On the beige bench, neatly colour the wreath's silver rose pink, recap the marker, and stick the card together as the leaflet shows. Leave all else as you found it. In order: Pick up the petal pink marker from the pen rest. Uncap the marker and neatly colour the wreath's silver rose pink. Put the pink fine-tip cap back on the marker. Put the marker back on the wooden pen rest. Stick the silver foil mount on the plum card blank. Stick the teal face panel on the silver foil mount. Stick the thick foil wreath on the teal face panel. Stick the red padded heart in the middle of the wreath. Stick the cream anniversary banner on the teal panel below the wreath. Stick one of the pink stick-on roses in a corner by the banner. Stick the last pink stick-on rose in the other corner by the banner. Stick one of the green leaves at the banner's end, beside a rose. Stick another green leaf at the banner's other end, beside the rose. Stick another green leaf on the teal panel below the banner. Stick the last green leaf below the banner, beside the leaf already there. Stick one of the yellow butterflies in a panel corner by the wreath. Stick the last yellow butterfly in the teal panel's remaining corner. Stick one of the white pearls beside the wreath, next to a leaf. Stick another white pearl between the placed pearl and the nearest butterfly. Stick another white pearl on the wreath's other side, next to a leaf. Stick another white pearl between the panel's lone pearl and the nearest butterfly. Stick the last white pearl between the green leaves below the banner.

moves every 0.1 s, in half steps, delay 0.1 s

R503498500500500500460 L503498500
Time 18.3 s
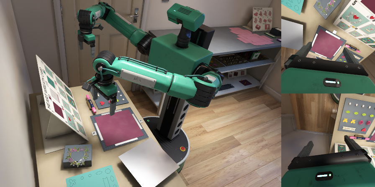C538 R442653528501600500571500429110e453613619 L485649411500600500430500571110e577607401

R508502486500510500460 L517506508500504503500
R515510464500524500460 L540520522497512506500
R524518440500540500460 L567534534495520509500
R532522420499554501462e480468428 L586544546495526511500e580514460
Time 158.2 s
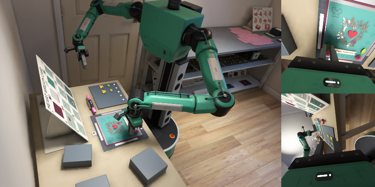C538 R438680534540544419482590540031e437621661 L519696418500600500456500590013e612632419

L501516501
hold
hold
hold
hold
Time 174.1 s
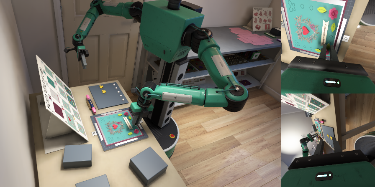C538 R438680534540544419482590540031e437621661 L524693431483598492588519543013e623622418

L503500500
L504512501
L506524503499502501500
L503524503
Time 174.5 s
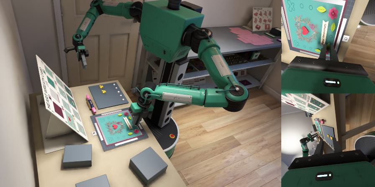C538 R438680534540544419482590540031e436621661 L524695432483598492588519543013e623622418

L501516501
L501508501
hold
hold
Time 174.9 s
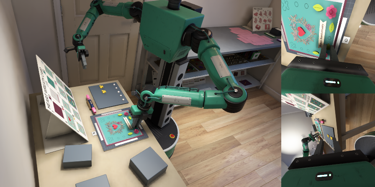C538 R438680534540544419482590540031e437621661 L524699432482598491588520542013e623624418

L501500501501500499510
L501500501501500499505
hold
hold
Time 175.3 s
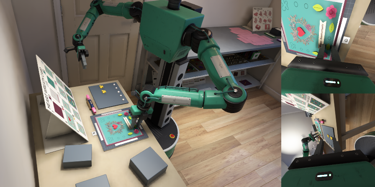C538 R438680534540544419482590540031e436621661 L524699432483598492589519542018e622624418

hold
hold
L503494500
L504484501
L506482503501500499500
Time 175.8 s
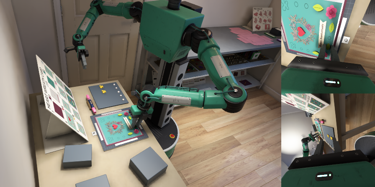C538 R438680534540544419482590540031e437621661 L524698432483598492589519543018e623624418

L507488504504500493500
L511496505507500484500
L513500507511500477500
L511502505509500478500
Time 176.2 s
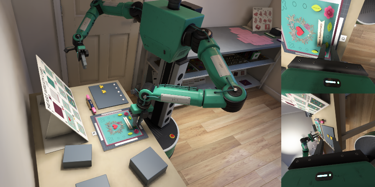C538 R438680534540544419482590540031e437621661 L526696433491600496590510543018e621623418

L507502504505500489500
L506504503503500494500
L504508501
L503508500
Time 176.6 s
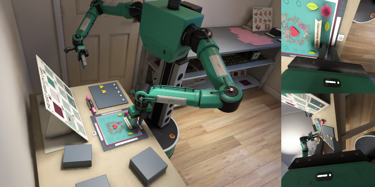C538 R438680534540544419482590540031e437621661 L527697433500600500590500543018e617623417

L501506499
L501504501
hold
hold
L501486501
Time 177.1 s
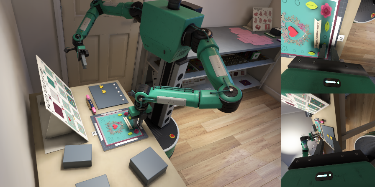C538 R438680534540544419482590540031e437621661 L527698433500600500590500543018e617623417

L497472506
L478468529e473488494
L458474556
L437484578
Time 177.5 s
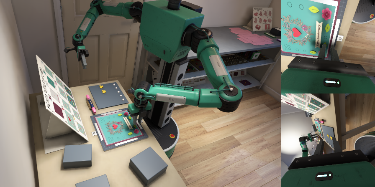C538 R438680534540544419482590540031e437621661 L525694436500600500590500543018e615622417

L425492591
L422496600
L422498600e385518518
L424498599e383516525
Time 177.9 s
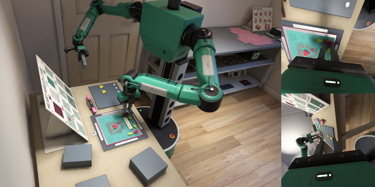C538 R438680534540544419482590540031e437621661 L509692455500600500590500543018e594626417

L422496597501498501500e386518533
L422496597e387516542
L424496596
L425498597499500501500
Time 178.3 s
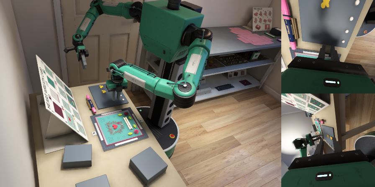C538 R438680534540544419482590540031e437621661 L492692477500600500590499544018e568629424

L431498591
L447506571
L465512546
L485510522
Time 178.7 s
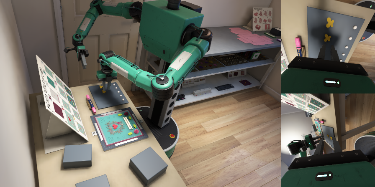C538 R438680534540544419482590540031e437621661 L476692496500600500590500544018e548632437

hold
hold
hold
hold
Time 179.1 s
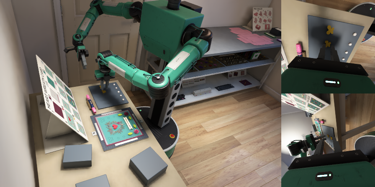C538 R438680534540544419482590540031e436621661 L474694499500600500590500544018e545633439

hold
L500510500500498500515
L500524500
L501526499
L503522500
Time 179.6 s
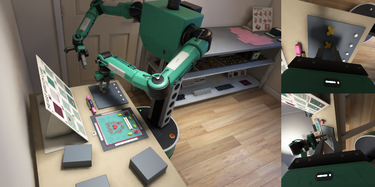C538 R438680534540544419482590540031e437621661 L473696499500600500589500545033e545635440

L503514500
hold
hold
hold
L503498500501500501486
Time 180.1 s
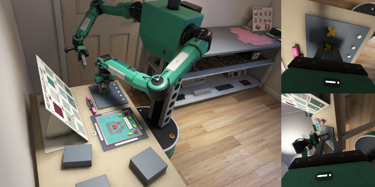C538 R438680534540544419482590540031e437621661 L473700498500600500589500545033e545637440

hold
hold
hold
L503490500
L503476500500500500496
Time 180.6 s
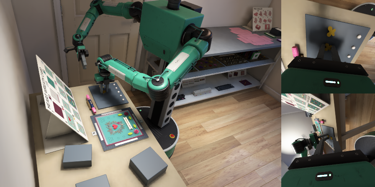C538 R438680534540544419482590540031e436621661 L473700498500600501589500545022e546637440

L504466487
L506460467
L509466437e527470468
L513482405
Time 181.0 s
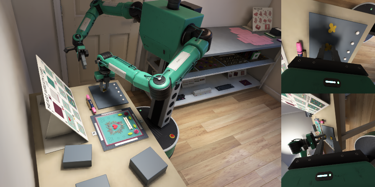C538 R438680534540544419482590540031e437621661 L474693495500600500589500545022e547633437

L515496388
L515498385
L515496385
L515496385497502500500
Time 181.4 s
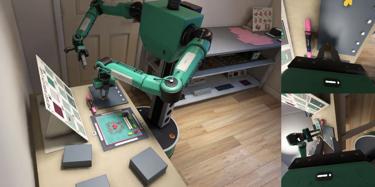C538 R438680534540544419482590540031e437621661 L476691472500600501589500545022e559629429

L515498388
L515498388e538484480
L513504405e529488486
L509514437e515500495
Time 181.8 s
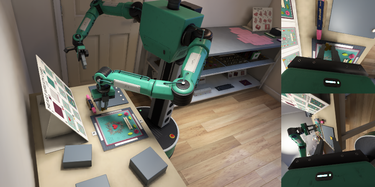C538 R438680534540544419482590540031e437621662 L479691447500600500590500544022e569626423

L506516467
L504508487
hold
hold
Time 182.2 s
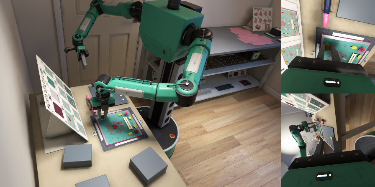C538 R438680534540544419482590540031e437621662 L480694437500600500590500544022e571626422

L503512503
L504526504500502500500
L504528504
L503518503
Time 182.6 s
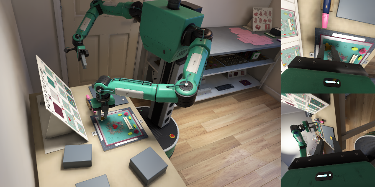C538 R438680534540544419482590540031e437621661 L480697438500600500590500544022e571628423

hold
L503502500
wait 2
L503498500
hold
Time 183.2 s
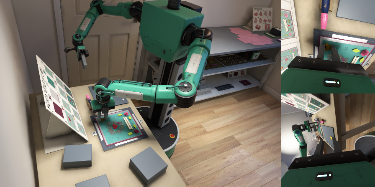C538 R438680534540544419482590540031e437621661 L481699438500600500590500543022e571629423

hold
hold
L503500500500500500510
L503500500500500500506
L501502501
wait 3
L503494500
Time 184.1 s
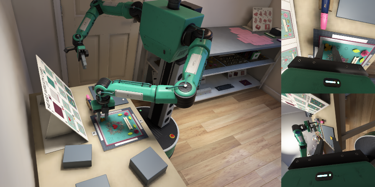C538 R438680534540544419482590540031e437621661 L480699438500600500590500543028e571629423

L503484500
L506478500
L509484503
L514494505501500501500
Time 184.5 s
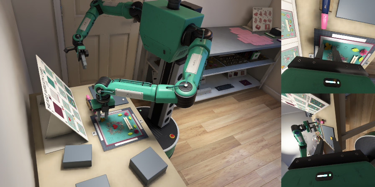C538 R438680534540544419482590540031e437621661 L481697438500600500590500543028e572628423

L522498509
L524500509
L516504507
L509506503
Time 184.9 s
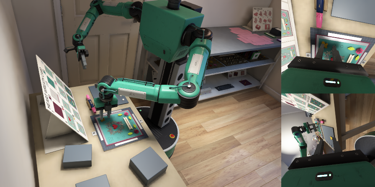C538 R438680534540544419482590540031e437621661 L484696440500600500590500543028e575628422

L503508500
L503508500
L503506500
L503504500
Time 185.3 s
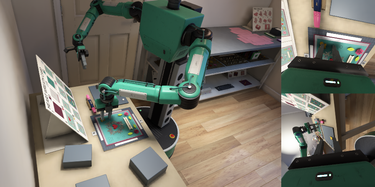C538 R438680534540544419482590540031e437621661 L485698440500600500590500543028e575629422

hold
hold
L503488500
L502472507
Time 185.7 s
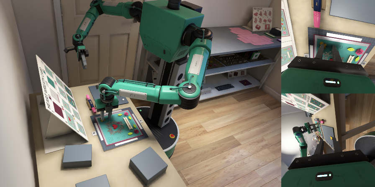C538 R438680534540544419482590540031e437621661 L485698440500600500590500543028e575629422

L494468538
L485474574
L478482603e447500519
L474490618e437504526
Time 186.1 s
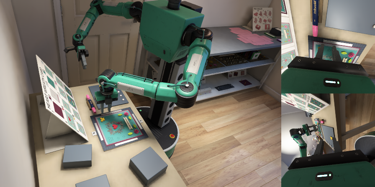C538 R438680534540544419482590540031e437621662 L482692451500600500590500543028e572628423

L471496627e428512536
L473498625500498500500e423516543
L474496627e425516548
L473496625e427516552
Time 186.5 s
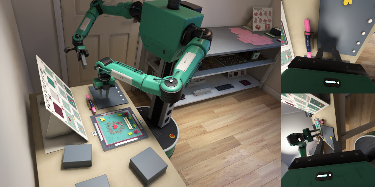C538 R438680534540544419482590540031e437621661 L475692479500600500590500544028e557630430

L474496624e421512560
L475498617
L482504593
L489512558
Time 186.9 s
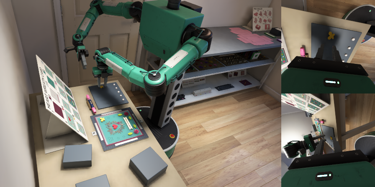C538 R438680534540544419482590540031e437621661 L469692505500600500590500544028e541632442

L497510527
L500502508
L503498500
hold
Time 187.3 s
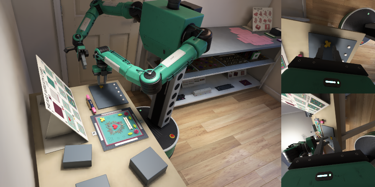C538 R438680534540544419482590540031e436621661 L468693511500600500590500544028e536634448

hold
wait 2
L501498499
hold
hold
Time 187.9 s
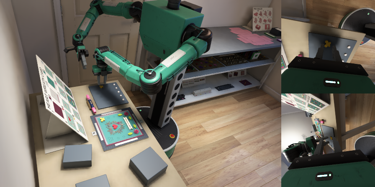C538 R438680534540544419482590540031e436621661 L468693510500600500590500544028e536634447

hold
L503512500500500500505
L503524500
L503528500
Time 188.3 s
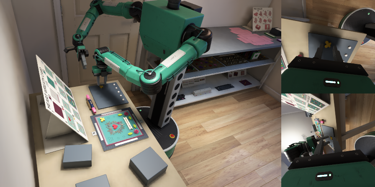C538 R438680534540544419482590540031e437621661 L468695510500600500590500544033e536635448

L503524500
L503514500
hold
hold
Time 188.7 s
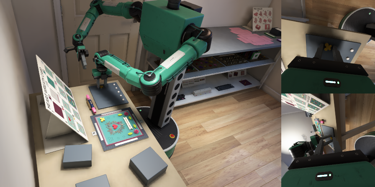C538 R438680534540544419482590540031e436621661 L468700510500600500590500544033e537638448

hold
L503498500500500500486
hold
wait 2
L503490500
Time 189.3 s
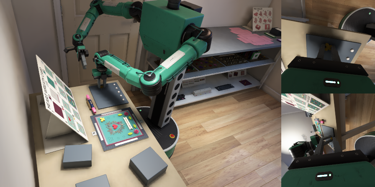C538 R438680534540544419482590540031e436621661 L468700510500600500590500544023e537638448

L503476500501498501496
L505464486
L513460460
L522468430
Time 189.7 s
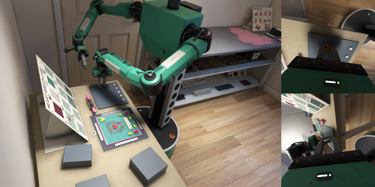C538 R438680534540544419482590540031e436621661 L468695509499600501589500545022e538636447

L530484401
L533496383e566480441
L535498382499502499500
L533498383
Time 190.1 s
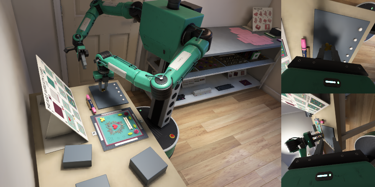C538 R438680534540544419482590540031e436621661 L473691489499600501589500545022e550632435

L533498383
L535498382
L535498382
L535498382
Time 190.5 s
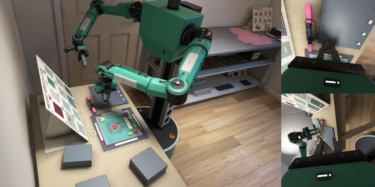C538 R438680534540544419482590540031e437621661 L480691463500600500590500544022e565629425

L533498380e554482477
L533498383e548484482
L533498383e545486485
L533500383e539486487
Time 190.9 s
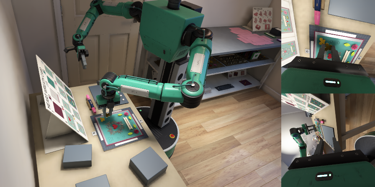C538 R438680534540544419482590540031e437621661 L487691437500600501590500544022e578625420

L532498384
L530504401499500501500
L521514434
L512516464
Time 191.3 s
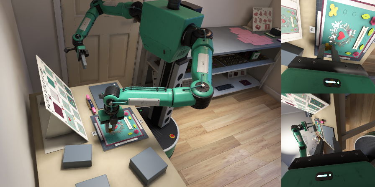C538 R438680534540544419482590540031e437621662 L494692412500600501590500544022e586623418

L504508487
hold
hold
hold
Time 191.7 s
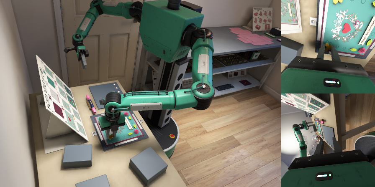C538 R438680534540544419482590540031e437621662 L495694407500600500590500544022e587624418

hold
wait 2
L503498503
hold
hold
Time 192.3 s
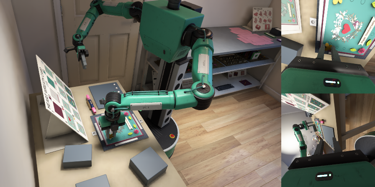C538 R438680534540544419482590540031e437621661 L495694408500600500590500544022e587624418

hold
L503512500
L503524500
L503524503
L501514501
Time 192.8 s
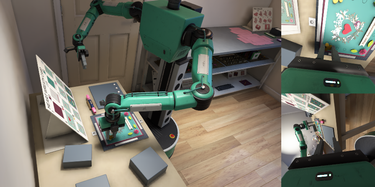C538 R438680534540544419482590540031e437621662 L495697408500600500590500544022e587625418

L503506500
hold
hold
L503502500500500500510
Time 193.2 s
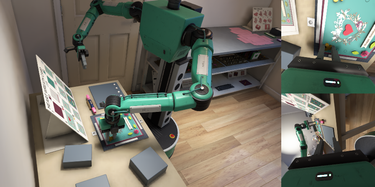C538 R438680534540544419482590540031e437621661 L495699408500600500590500544022e587626418

L503502500500500500506
hold
hold
L501490501
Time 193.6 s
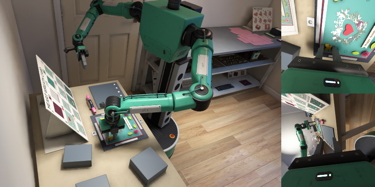C538 R438680534540544419482590540031e437621661 L495700408500600500590500544028e587627419

L501480501
L506478503
L510486504
L517496505
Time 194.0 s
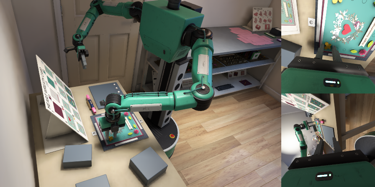C538 R438680534540544419482590540031e437621661 L496696408500600500590500544028e587625418

L523500511
L520502511
L513502507
L506506503
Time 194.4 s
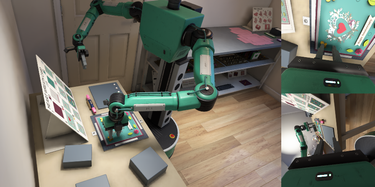C538 R438680534540544419482590540031e437621661 L499697410500600500590500544028e591625418

L503508500
L503508500
L501506501
hold
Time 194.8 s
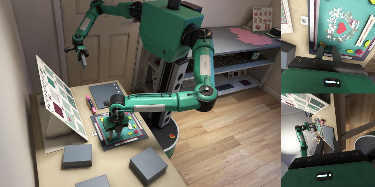C538 R438680534540544419482590540031e437621661 L500698410500600500590500544028e591626418

L501504501
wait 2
L504490501
L503476506500502500500
L504468528500510500500e501482496
